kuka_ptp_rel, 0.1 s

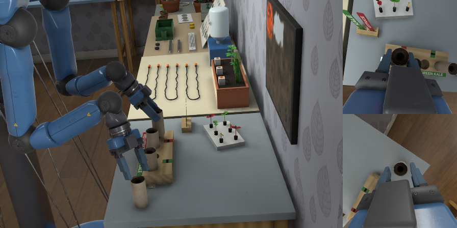R joints 6 -16 134 -16 -99 37, 374 -308 128, 27 -30 -91, -74 -67 0, 55. L joints -39 -10 127 -20 -87 32, 422 41 142, 59 -3 -81, -4 -100 0, 45. Torso joints 711. Base. Camera 561 -1430 880, -5 89 -45, 100 1 -9

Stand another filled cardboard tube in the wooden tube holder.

L: PTP_REL {A1 -0.13, A2 -1.05, A3 0.47, A4 -0.16, A5 0.48, A6 0.65}
L: GRIP(42.0)
